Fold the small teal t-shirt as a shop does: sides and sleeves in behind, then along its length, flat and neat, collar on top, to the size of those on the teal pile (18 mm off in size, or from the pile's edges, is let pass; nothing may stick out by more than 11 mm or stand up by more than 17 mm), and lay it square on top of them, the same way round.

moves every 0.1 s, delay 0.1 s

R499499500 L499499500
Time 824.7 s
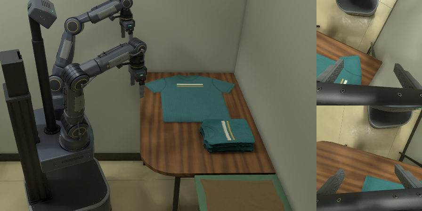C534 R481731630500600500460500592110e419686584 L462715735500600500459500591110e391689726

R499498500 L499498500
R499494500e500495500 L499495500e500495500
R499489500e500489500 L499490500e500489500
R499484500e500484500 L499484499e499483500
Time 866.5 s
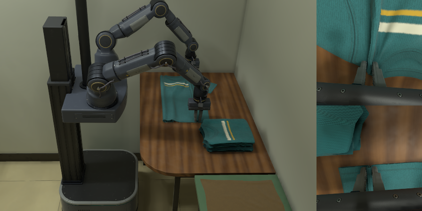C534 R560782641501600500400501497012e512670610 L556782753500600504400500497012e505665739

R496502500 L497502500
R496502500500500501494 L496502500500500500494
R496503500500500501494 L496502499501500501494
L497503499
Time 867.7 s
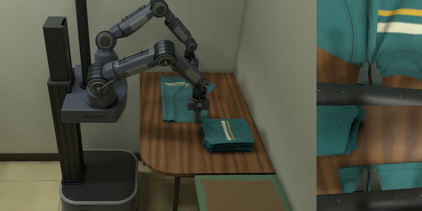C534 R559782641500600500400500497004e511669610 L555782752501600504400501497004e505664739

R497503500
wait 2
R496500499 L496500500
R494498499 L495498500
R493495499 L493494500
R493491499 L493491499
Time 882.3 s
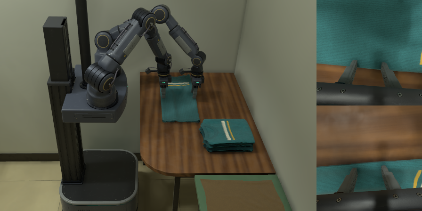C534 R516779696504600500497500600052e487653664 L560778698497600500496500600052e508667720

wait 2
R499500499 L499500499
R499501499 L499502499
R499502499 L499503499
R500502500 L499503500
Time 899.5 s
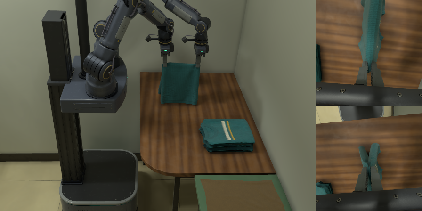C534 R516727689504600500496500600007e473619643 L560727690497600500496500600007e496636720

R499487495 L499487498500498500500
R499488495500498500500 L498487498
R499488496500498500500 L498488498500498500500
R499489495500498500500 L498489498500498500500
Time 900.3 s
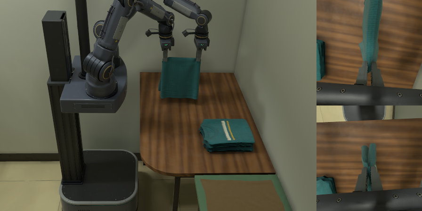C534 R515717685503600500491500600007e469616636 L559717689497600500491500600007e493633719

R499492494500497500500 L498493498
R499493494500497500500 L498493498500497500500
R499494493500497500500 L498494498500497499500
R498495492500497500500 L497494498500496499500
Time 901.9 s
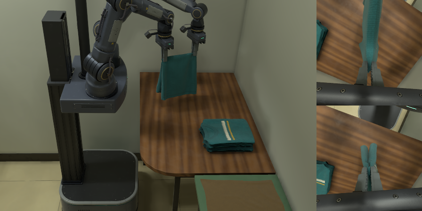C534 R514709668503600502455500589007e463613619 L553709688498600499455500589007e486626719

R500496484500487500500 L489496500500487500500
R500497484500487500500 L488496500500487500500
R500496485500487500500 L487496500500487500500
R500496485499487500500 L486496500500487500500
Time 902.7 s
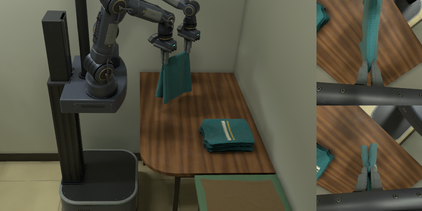C534 R514706656503600503425500566007e459613609 L543706689498600498425500566007e477621720

R503497487500486500500 L484496498500486500500
R502497487500487500500 L485496498500486500500
R502497488500487500500 L485497497501487500500
R503497489499487500500 L485497497500487500500
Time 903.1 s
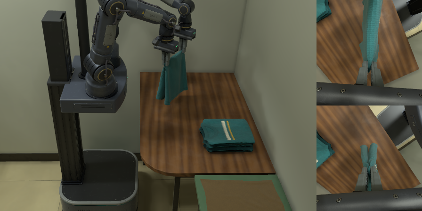C534 R515705650502600503413500550007e457613606 L537705688499600498413500550007e472618720

R503497490499487500500 L485497497500488500500
R503497491500488500500 L485497497500488500500
R503497491500489499500 L485497496500488500500
R503497492500489499500 L485498496500488500500
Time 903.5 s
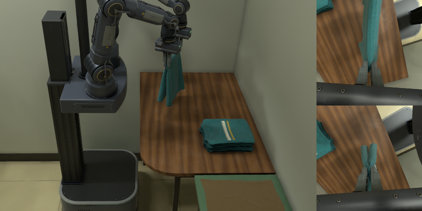C534 R517704645501600503406500533007e457613604 L531704687499600498406500534007e467616720

R502498493500489500500 L486498496500489500500
R502498494500489500500 L487498496500490500500
R502498494500490500500 L488498497500490501500
R502498495500491500500 L488498497500491500500
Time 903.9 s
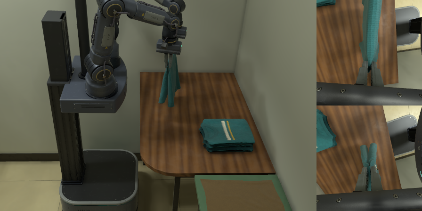C534 R518704642501600503402500518007e456613602 L526704685499600498402500518007e463614721

R502498495500492500500 L489498497500492500500
R502498496500492500500 L490498496500493500500
R501498497500493500500 L491498497500493500500
R501499498500495500500 L492499497500494500500
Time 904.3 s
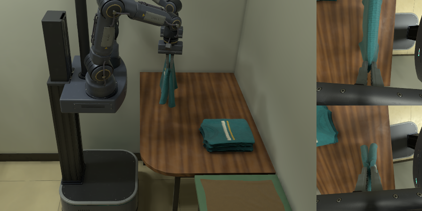C534 R519703640500600504400500505007e456614602 L522703684499600497400500506007e459613721

R501499498500496499500 L494499498500495500500
R500499498500496499500 L495498498500497500500
R499499499500497500500 L496498499500498500500
R499499500 L497499499500498500500
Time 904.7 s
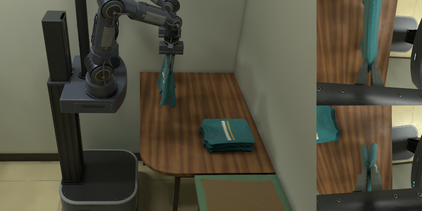C534 R520703639500600504400500498007e456614601 L519703683499600498400499499007e458612721

L498500500
hold
R499499500
hold
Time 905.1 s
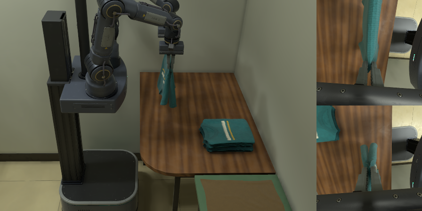C534 R520703639500600504400500497007e457614601 L519703683499600498400499497007e457612721

hold
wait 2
R498499501 L498499501
hold
hold
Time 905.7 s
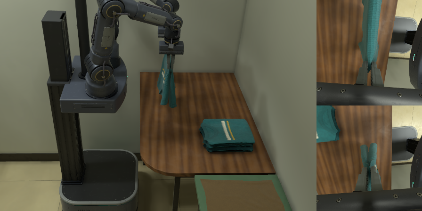C534 R520703639500600504400500497007e457614601 L518703683499600498400499497007e457612721

L499500501
hold
hold
hold
L499499500
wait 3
B502496500
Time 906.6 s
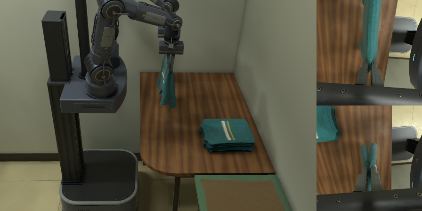C534 R520703639500600504400500497007e456614601 L518703683499600498400499497007e457612721

B507488500
B513476500
R501500497500499500500 B519465500
R501500497 B524455500
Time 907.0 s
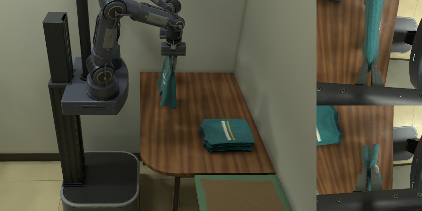C534 R523702633500600503400500497007e459614597 L522703677500600497400499497007e460612717

R500500498 B527448500
B530444500
B532441500
B531441500
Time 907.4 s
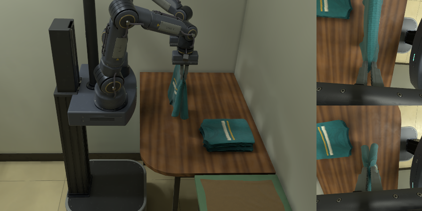C534 R536703611500600503400500496007e471614577 L535703655499600497400499497007e472612696

B529444500
B527450500
B523458500
B518467500
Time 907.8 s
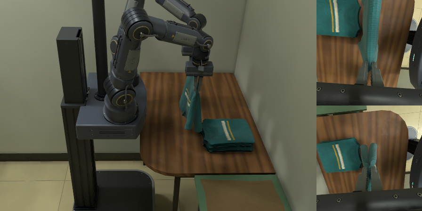C534 R549703588500600504400500497007e484614554 L547703632499600498400499497007e485612674

B512478500
B506489500
hold
hold
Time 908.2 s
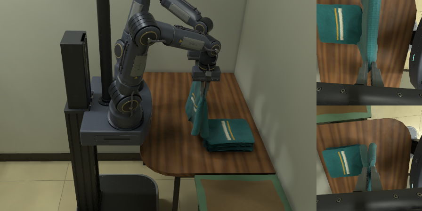C534 R553703581500600504400500497007e490614544 L552703625499600498400499497007e490612664

hold
hold
hold
hold
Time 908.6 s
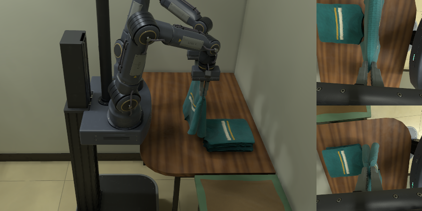C534 R553703581500600504400500497007e490614544 L552703625499600498400499497007e491612664

hold
hold
hold
hold
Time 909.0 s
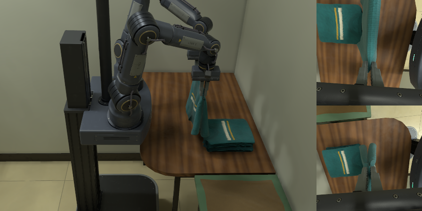C534 R553703581500600504400500497007e490614544 L552703625499600498400499497007e491612664

hold
hold
hold
hold
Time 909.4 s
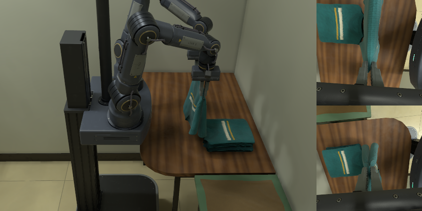C534 R553703581500600504400500497007e490614544 L552703625499600498400499497007e491612664

hold
hold
hold
hold
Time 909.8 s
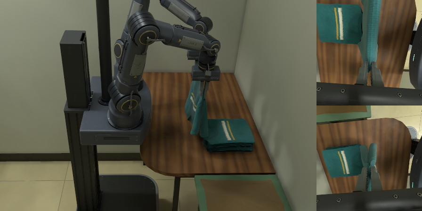C534 R553703581500600504400500497007e490614544 L552703625499600498400499497007e491612664

R498501500 L498501500
R497503500 L498503501500500499500
R496507500500501500500 L496507501
R496509501 L495509501
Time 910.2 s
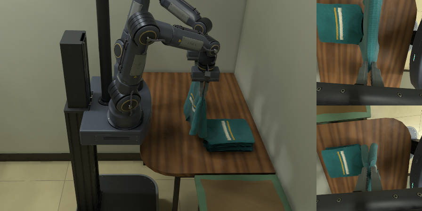C534 R553704581500600504400500497007e490614544 L552704625500600498400500497007e491612664

R495511501 L495511500
R494513500 L495513501
R495513500 L495513501
R495513501 L494513501
